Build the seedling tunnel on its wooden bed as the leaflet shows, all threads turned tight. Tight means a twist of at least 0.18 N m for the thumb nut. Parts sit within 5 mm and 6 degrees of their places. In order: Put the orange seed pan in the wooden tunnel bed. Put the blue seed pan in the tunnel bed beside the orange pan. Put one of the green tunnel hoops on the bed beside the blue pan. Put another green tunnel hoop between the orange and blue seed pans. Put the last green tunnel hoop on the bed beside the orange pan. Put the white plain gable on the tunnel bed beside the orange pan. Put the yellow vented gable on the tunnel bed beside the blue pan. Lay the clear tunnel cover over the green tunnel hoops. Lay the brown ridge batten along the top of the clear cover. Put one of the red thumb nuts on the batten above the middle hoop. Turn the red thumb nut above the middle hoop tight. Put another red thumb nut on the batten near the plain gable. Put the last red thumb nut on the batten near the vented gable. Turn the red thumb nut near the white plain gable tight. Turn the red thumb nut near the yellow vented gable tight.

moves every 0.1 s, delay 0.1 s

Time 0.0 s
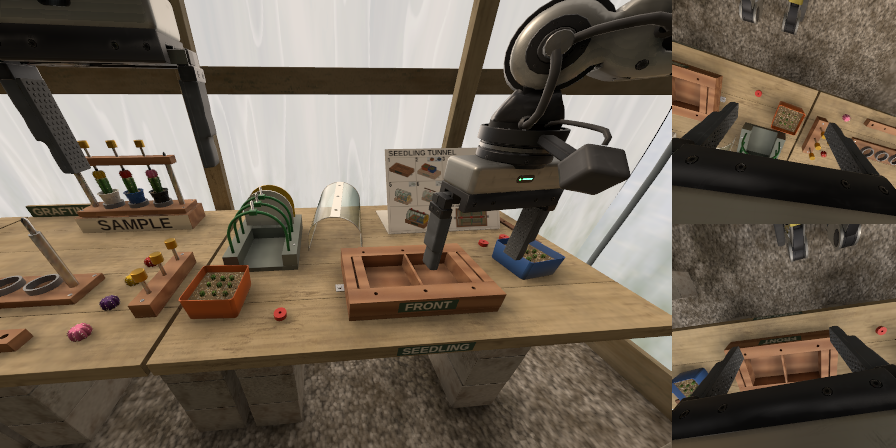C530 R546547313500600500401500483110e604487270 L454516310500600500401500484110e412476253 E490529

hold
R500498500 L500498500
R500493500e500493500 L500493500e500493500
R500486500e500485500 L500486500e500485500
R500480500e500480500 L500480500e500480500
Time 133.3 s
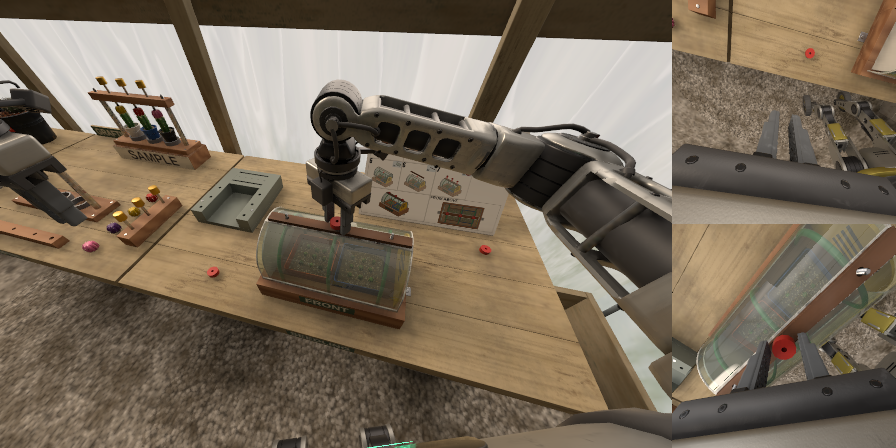C547 R501585331500600500575500434036e570543315 L399564314501600499597499475014e373532251 E494547

R500499500500443500500
R500500500500444500500
R499501500500444500500
R499500500500443500500
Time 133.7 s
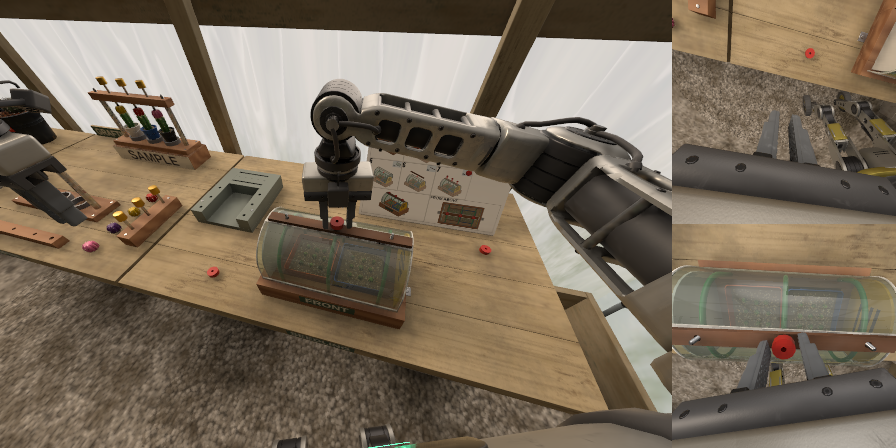C547 R502585331500600500599500513036e571541315 L399564314501600499597499475014e373532251 E494547

R500500500500443500500
R500500500500444500500
R500500500500444500500
R500500500500444500500
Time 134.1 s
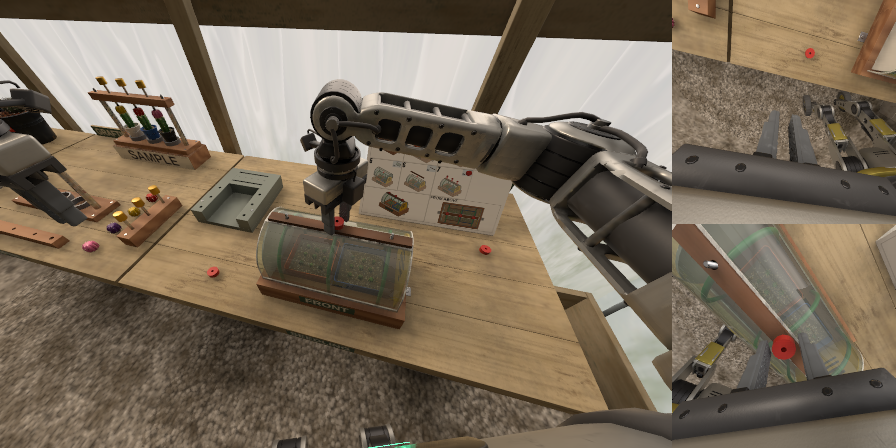C547 R501585331500600500547500588036e571539315 L399564314501600499597499475014e373532251 E494547

R500500499500443500500
R500500499500443500500
R500500500500444500500
R500500500500444500500
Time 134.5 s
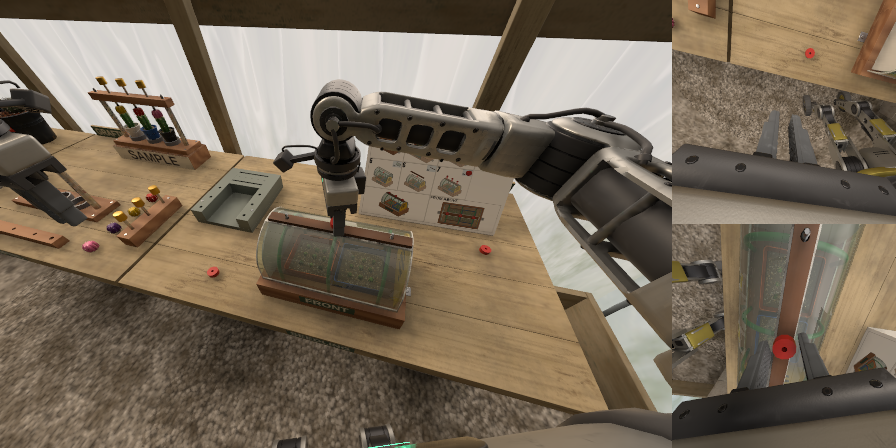C547 R501585330500600500475500597036e571538315 L399564314501600499597499475014e373532251 E494547

R500500500500444500500
R500500500500443500500
R500500501500443500500
R500500501500444500500
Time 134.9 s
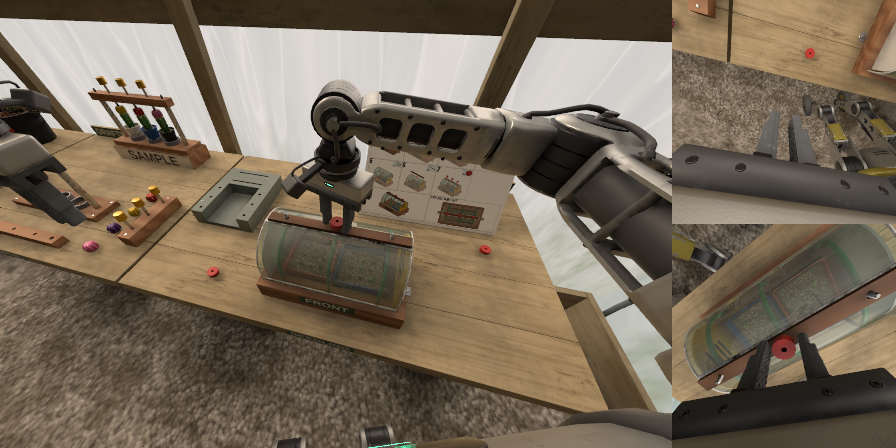C547 R501585331500600500407500535036e572537315 L399564314501600499597499475014e373532251 E494547

R500500500500444500500
R500500500500444500500
R500500500500443500500
R501500500500443500500
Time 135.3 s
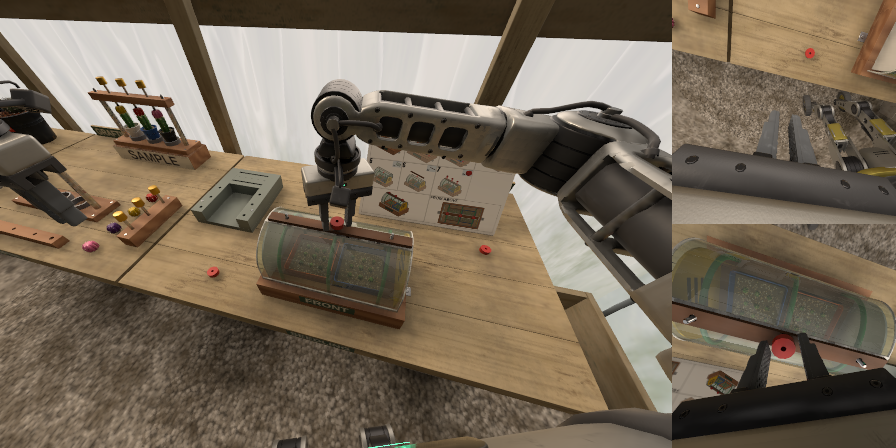C547 R501585331500600500407500464036e572537315 L399564314501600499597499475014e373532251 E494547

R501500500500448500486
R500500500500467500500
hold
hold
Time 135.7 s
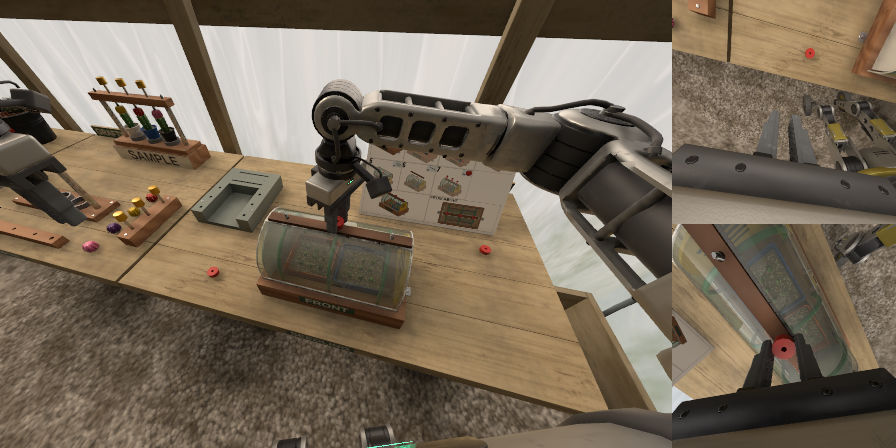C547 R501585331500600499445499417027e572536315 L399564314501600499597499475014e373532251 E494547

R500500500501504500494
R500500500501523500500
R500500500500545500500
R500500500500555500500
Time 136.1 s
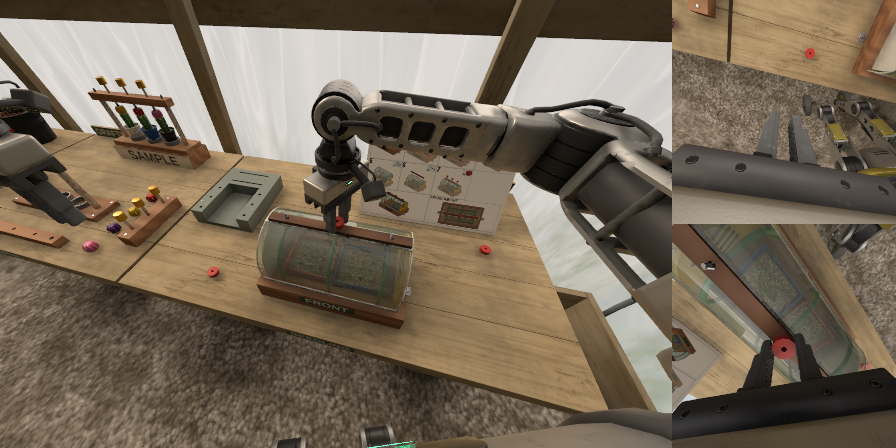C547 R501585331500600500427500432027e572536315 L399564314501600499597499475014e373532251 E494547

R500500500500556500500
R500500500500556500500
R500500500500557500500
R500500500500557500500
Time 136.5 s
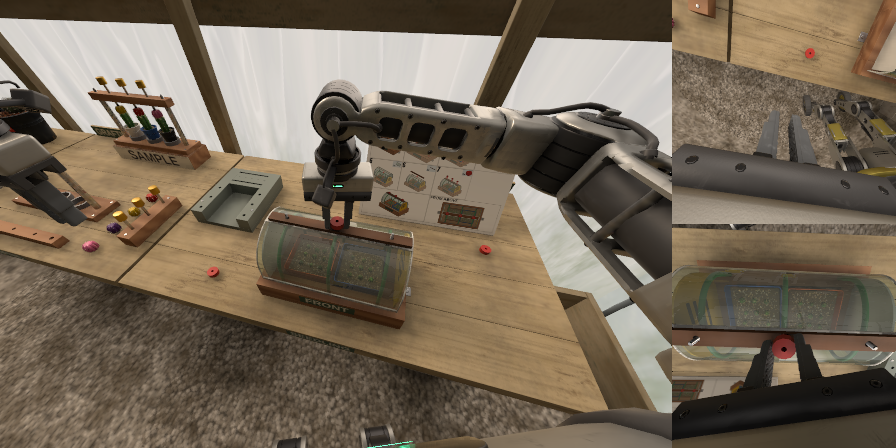C547 R501585331500600500400500509027e572537315 L399564314501600499597499475014e373532251 E494547

R500500500499557500500
R500500500499556500500
R500500500500556500500
R500500499500557500500
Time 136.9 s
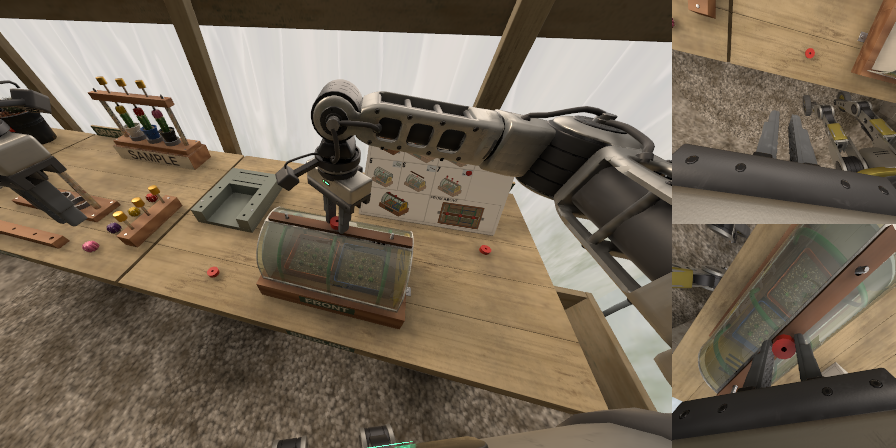C547 R501585331500600500441500581027e571538315 L399564314501600499597499475014e373532251 E494547

R500500499500557500500
R500500500500556500500
R500500500500556500500
R500500500500557500500
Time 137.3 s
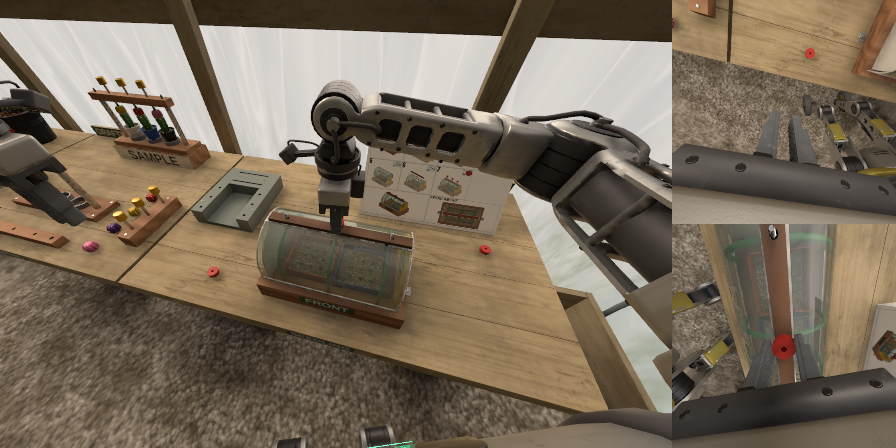C547 R501585331500600500521500598027e571539315 L399564314501600499597499475014e373532251 E494547

R500500500500557500500
R500500500500557500500
R500500500500557500500
R500500500500556500500
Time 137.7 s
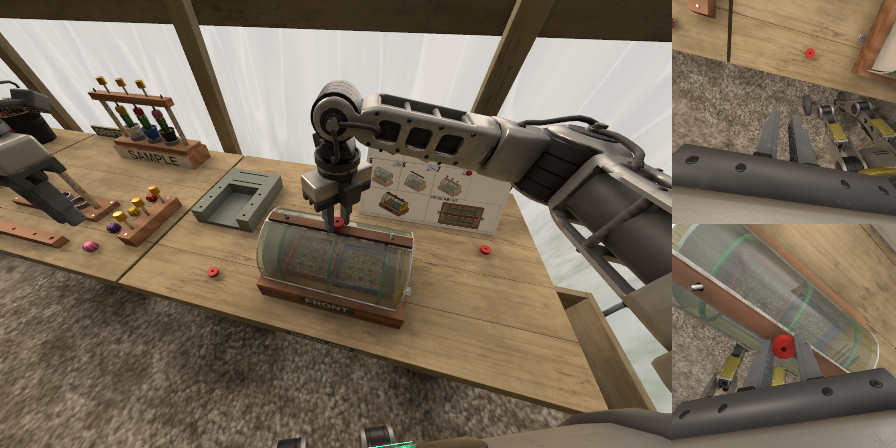C547 R501585331500600500588500548027e571540315 L399564314501600499597499475014e373532251 E494547

R500500500500556500500e500500500
R500500500500557500500
R500500500500557500500
R500500500500557500500
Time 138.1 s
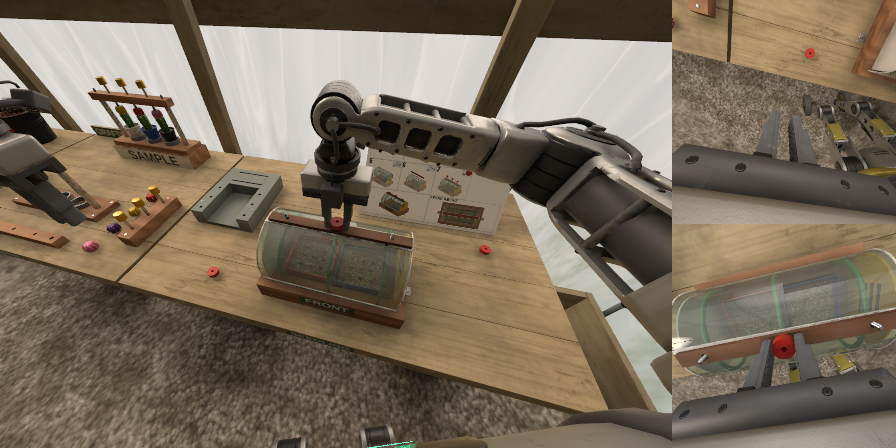C547 R501585331500600500594500466027e571541315 L399564314501600499597499475014e373532251 E494547

R500500500500557500500
R500500500500556500500
R500500500500552500500
R500500500500533500500
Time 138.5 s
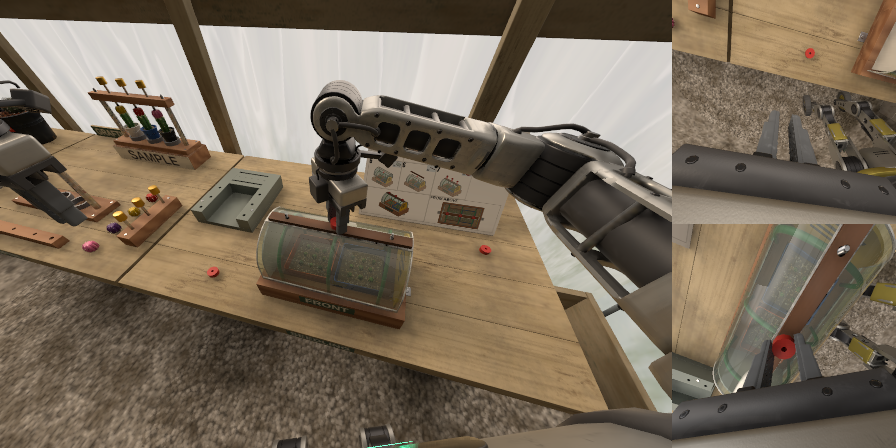C547 R501585331500600500538500408027e571543315 L399564314501600499597499475014e373532251 E494547

R500500500500512500500
hold
hold
R500500500500500500510
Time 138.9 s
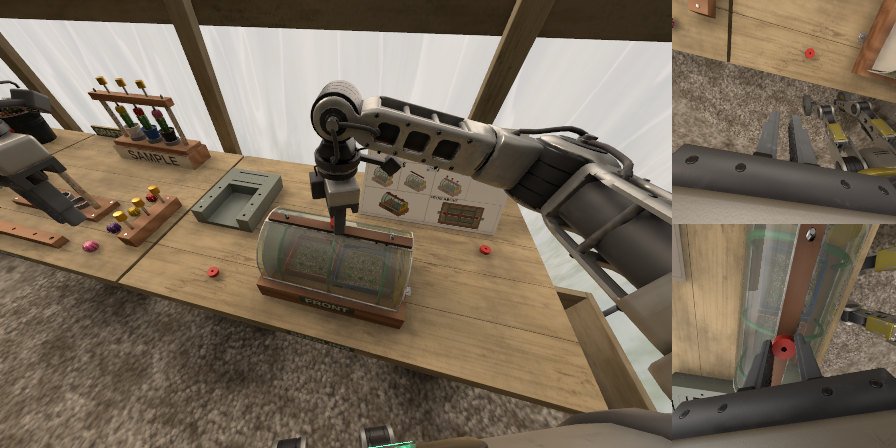C547 R501585331500600500519500402027e570544315 L399564314501600499597499475014e373532251 E494547

R500500500500500500509
hold
hold
R500500500500488500500
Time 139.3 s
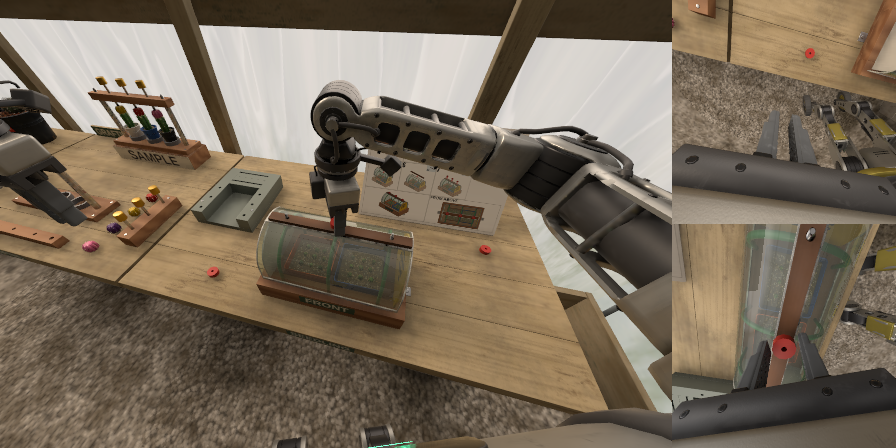C547 R501585331500600500519500402036e570544315 L399564314501600499597499475014e373532251 E494547

R500500500500465500500
R500500500500449500500
R500500500500444500500
R500500500500444500500
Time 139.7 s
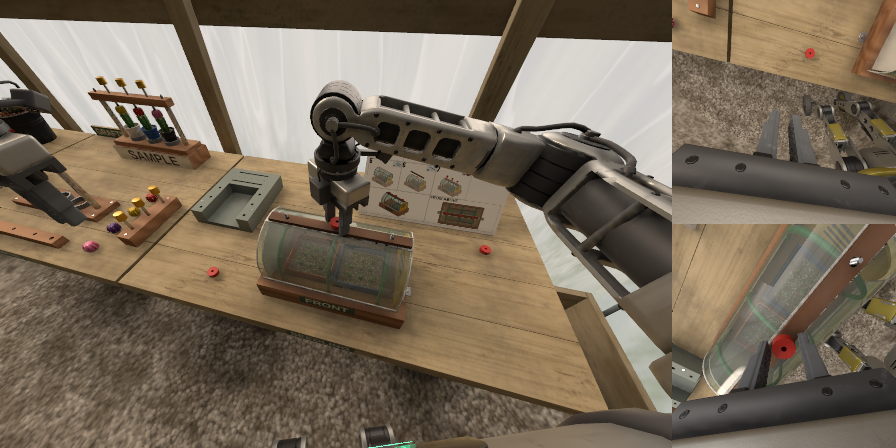C547 R501585331500600500568500426036e570543315 L399564314501600499597499475014e373532251 E494547

R500500500500444500500
R500500500500444501500
R500500500500443501500
R500500500500443500500
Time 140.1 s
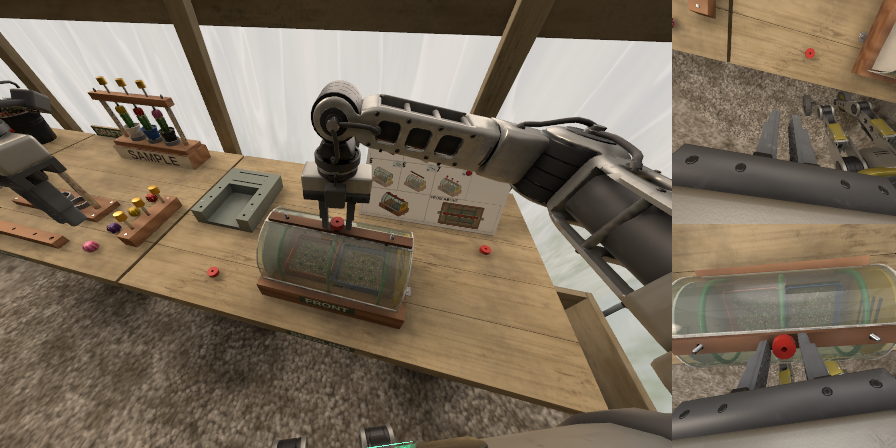C547 R501585331500600500600500501036e571541315 L399564314501600499597499475014e373532251 E494547

R500500500501444500500
R500500500500444500500
R500500500500443500500
R499500500500443500500
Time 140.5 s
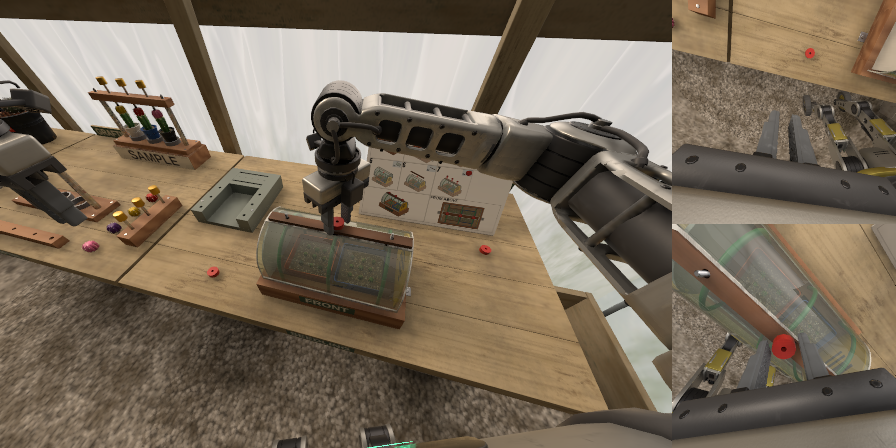C547 R502585331500600500565500576036e571540315 L399564314501600499597499475014e373532251 E494547

R500500500500444500500
R500500500500444500500
R500500500500444500500
R500500500500443500500
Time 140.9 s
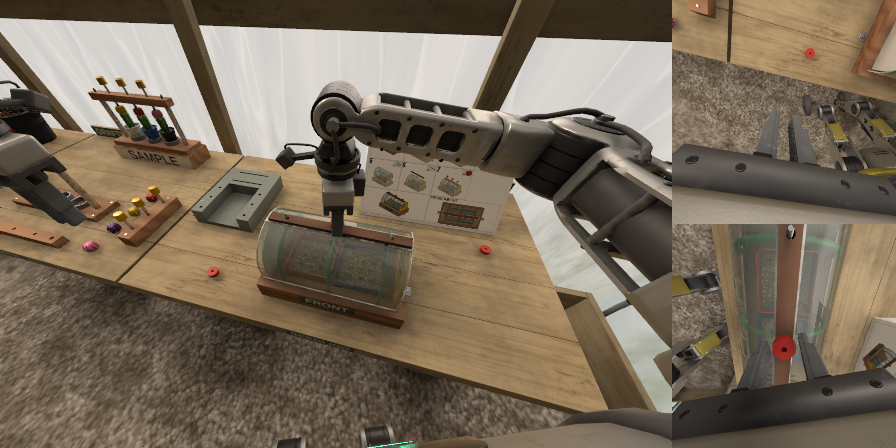C547 R501585331500600500486500599036e571538315 L399564314501600499597499475014e373532251 E494547

R500500500500443500500
R500500500500444500500
R500500500500444500500
R500500500500443500500
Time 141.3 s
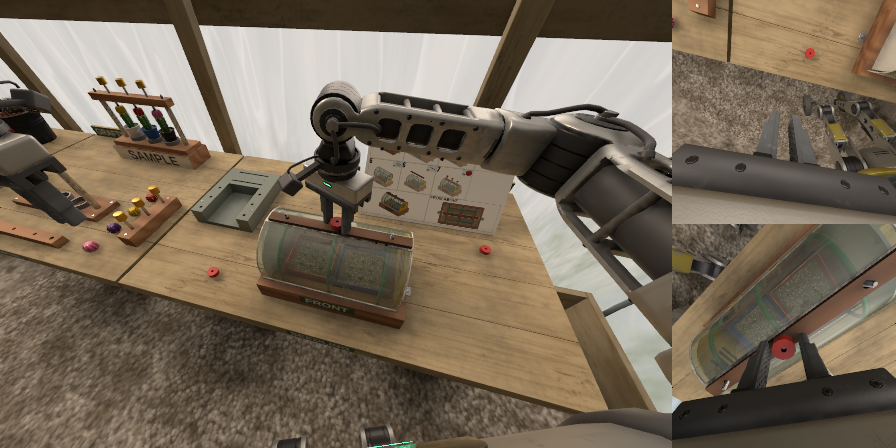C547 R501585331500600500417500556036e571537315 L399564314501600499597499475014e373532251 E494547

R500500500500443500500
R500500500500444500500
R500500500500444500500
R500500500500444500500
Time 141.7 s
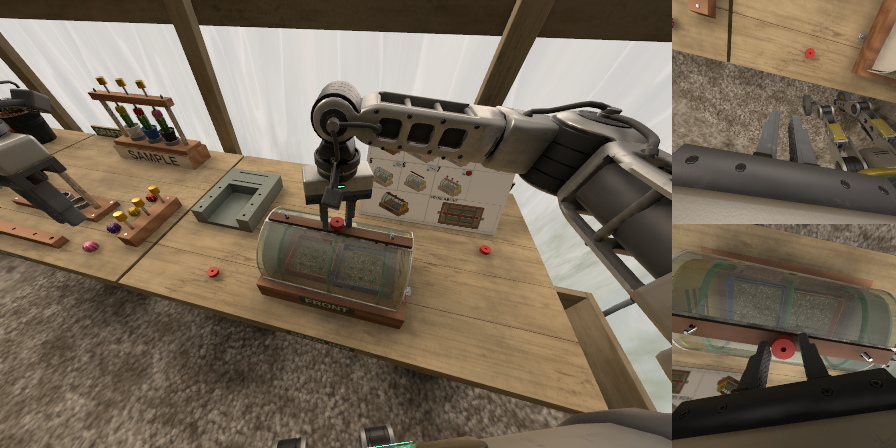C547 R501585331500600500403500474036e572537315 L399564314501600499597499475014e373532251 E494547

R500500500500444500500
R500500500500456500486
R500500500500478500500
R500500500
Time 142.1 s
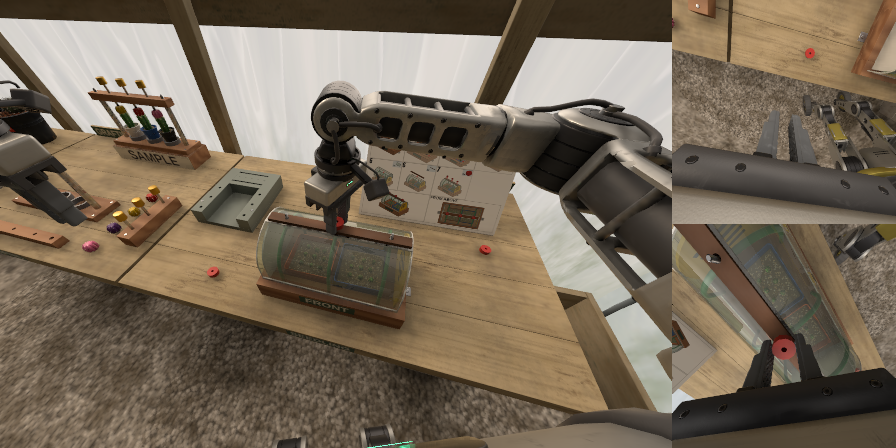C547 R501585331500600500443500418027e572536315 L399564314501600499597499475014e373532251 E494547

hold
R500499500500513500493
R500500500500535500504
R500500500500551500500
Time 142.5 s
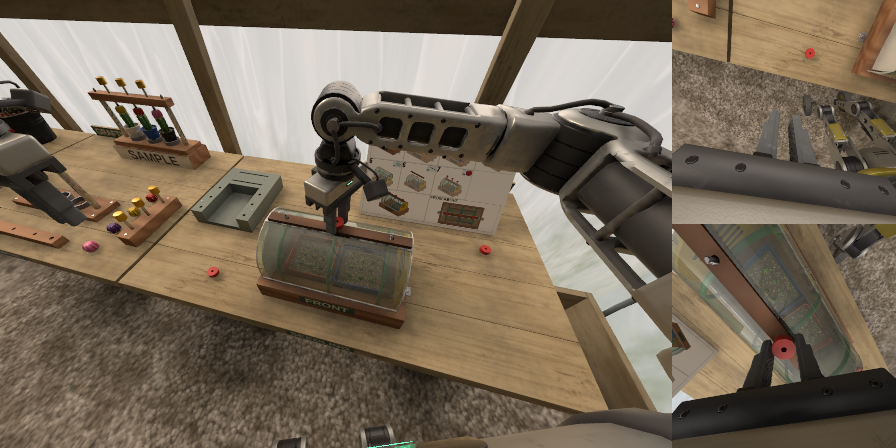C547 R501585331500600500433500426027e572536315 L399564314501600499597499475014e373532251 E494547

R500500500500556500500
R500500500500557500500
R500500500500557500500
R500500500500556500500
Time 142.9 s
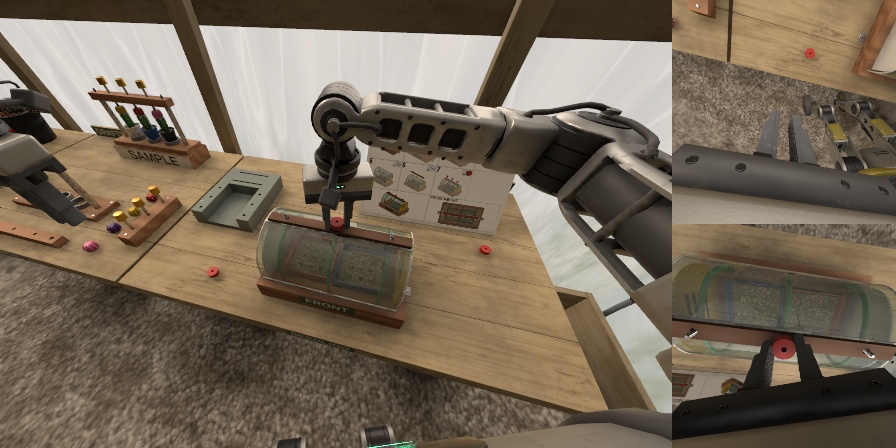C547 R501585331500600500400500500027e572537315 L399564314501600499597499475014e373532251 E494547

R500500500500556500500
R500500500499557500500
R500500500499557500500
R500500500500557500500
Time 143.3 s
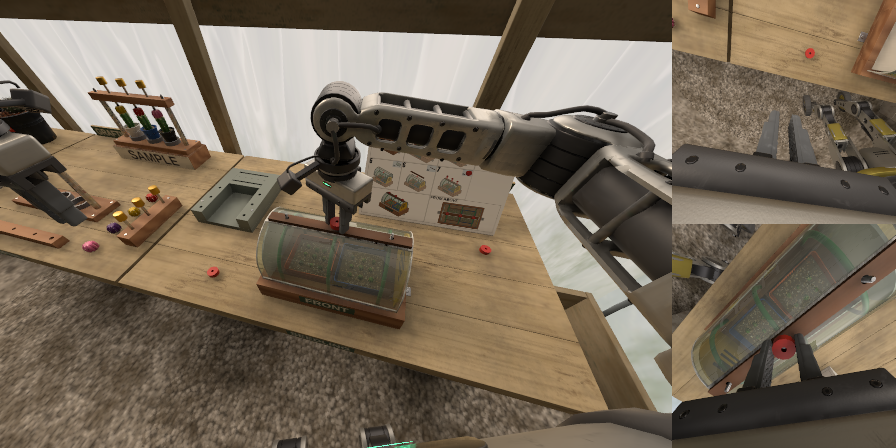C547 R501585331500600500434500575027e571538315 L399564314501600499597499475014e373532251 E494547

R500500500500556500500
R500500500500556500500
R500500500500557500500
R500500500500557500500
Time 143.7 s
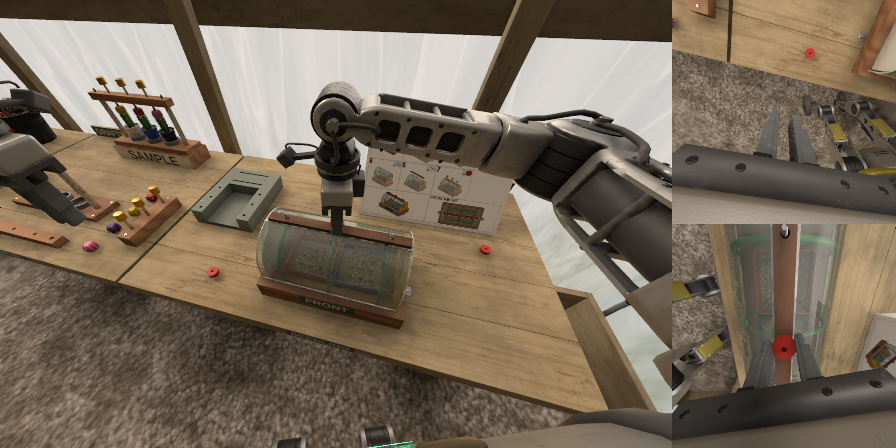C547 R501585331500600500512500599027e571539315 L399564314501600499597499475014e373532251 E494547

R500500500500557500500
R500500500500556500500
R500500500500556501500
R500500500500557501500
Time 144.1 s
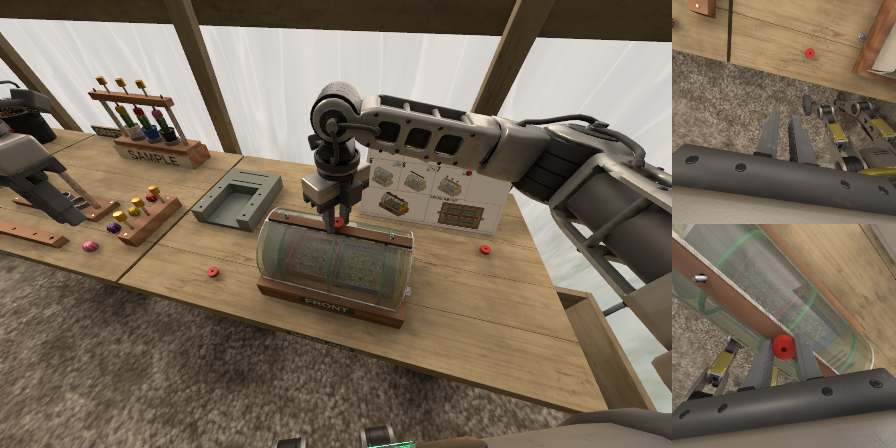C547 R501586331500600500582500557027e571540315 L399564314501600499597499475014e373532251 E494547

R500500500500557500500
R499500500500557500500
R500500500500556500500
R500500500500556501500
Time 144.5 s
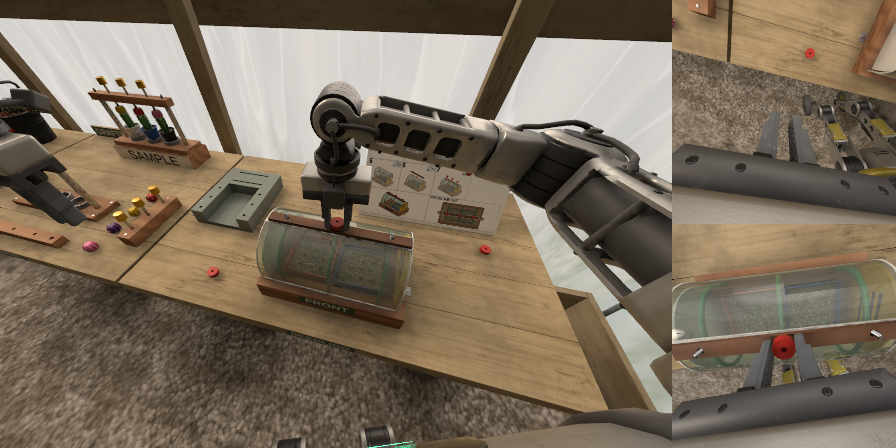C547 R501586331500600500597500476027e571542315 L399564314501600499597499475014e373532251 E494547

R500500500500557501500
R500500500500557500500
R499500500500556500500
R499500500500544500500e500500500
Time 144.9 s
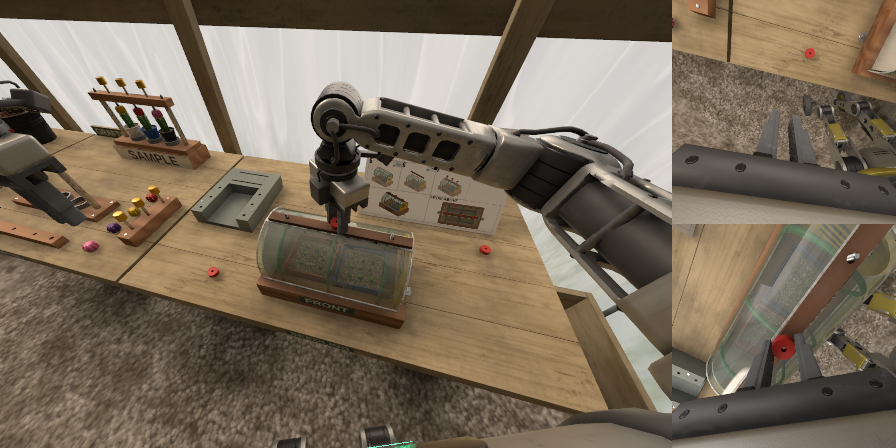C547 R501586331500600500546500411027e570544315 L399564314501600499597499475014e373532251 E494547

R500500500500522500500
hold
hold
R500500500500500500510
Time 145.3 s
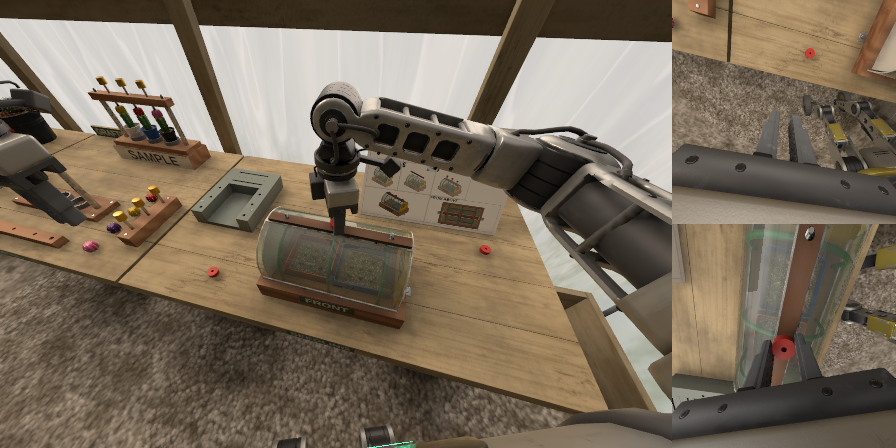C547 R501586331500600500518500402027e570544315 L399564314501600499597499475014e373532251 E494547

R500500500500500500509
hold
hold
R500500500500496500500
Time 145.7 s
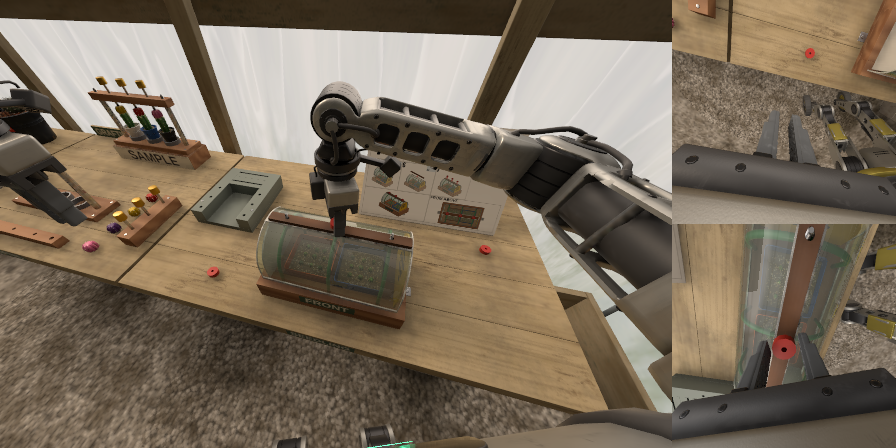C547 R501586331500600500518500402036e570544315 L399564314501600499597499475014e373532251 E494547

R500500500500476500500
R500500500500455500500
R500500500500446500500
R500500500500444501500
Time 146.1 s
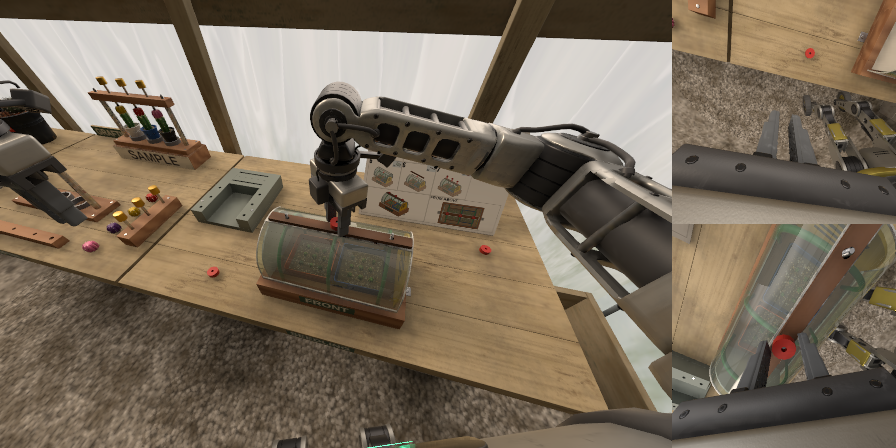C547 R501586331500600500559500419036e570543315 L399564314501600499597499475014e373532251 E494547

R500500500500444501500
R500500500501443500500
R500500500501443500500
R500500500500444500500
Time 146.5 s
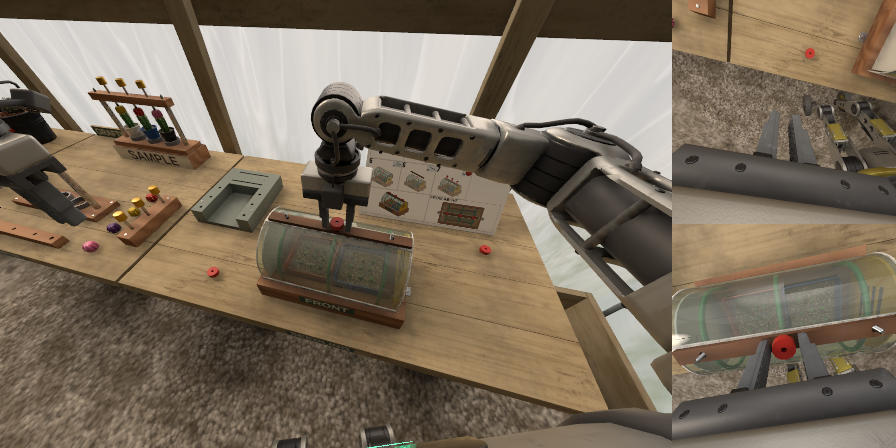C547 R501586331500600500600500491036e571541315 L399564314501600499597499475014e373532251 E494547

R500500500500444500500
R500500500500444500500
R500499500500443500500
R500499500500443500500
